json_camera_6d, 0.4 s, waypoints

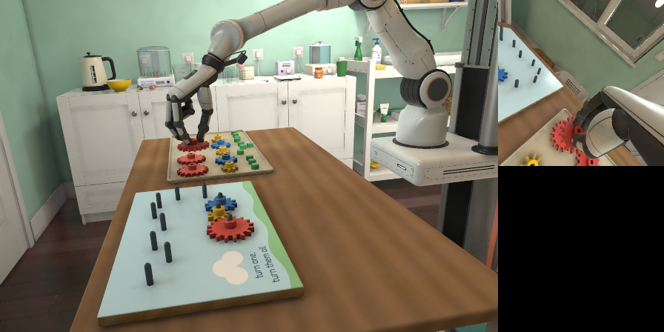R -154 -81 1037, 5 95 32, -90 18 -39, 13, tips 22 49 176, 34 83 178, 8 83 178, -14 60 80, -31 59 73. Base. Camera 348, -5 -95 -31
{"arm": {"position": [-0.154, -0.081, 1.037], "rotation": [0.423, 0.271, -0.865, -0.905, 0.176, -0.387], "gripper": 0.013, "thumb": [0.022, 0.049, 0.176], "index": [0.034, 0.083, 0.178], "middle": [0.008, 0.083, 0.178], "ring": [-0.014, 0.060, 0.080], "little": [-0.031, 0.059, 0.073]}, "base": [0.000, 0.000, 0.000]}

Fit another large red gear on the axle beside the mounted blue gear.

{"arm": {"position": [-0.118, -0.032, 0.885], "rotation": [0.528, 0.242, -0.814, -0.848, 0.208, -0.488], "gripper": 0.000, "thumb": [0.021, 0.063, 0.172], "index": [0.032, 0.075, 0.175], "middle": [0.009, 0.077, 0.175], "ring": [-0.014, 0.061, 0.079], "little": [-0.030, 0.059, 0.073]}, "base": [0.000, 0.000, 0.000]}
